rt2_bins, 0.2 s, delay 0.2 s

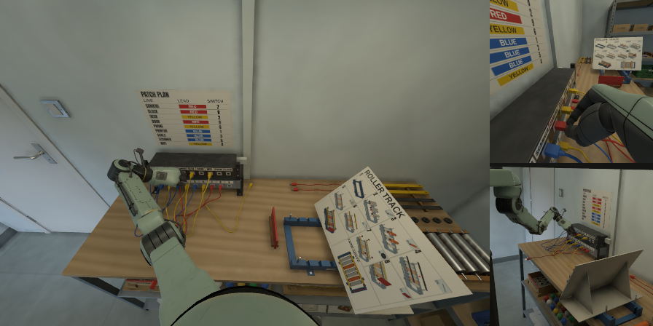R 706 327 167, 59 -7 -80, -11 -99 0, 0, tips 17 50 147, 22 68 150, 8 53 86, -14 48 76. Base. Head 0 41. Camera 109 -1 782, 75 0 -66, 0 -100 0

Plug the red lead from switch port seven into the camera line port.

0 128 128 128 128 128 128 255 127 121 133 126 135 133 128 128 126 128 128 127 128 128 128 128 128
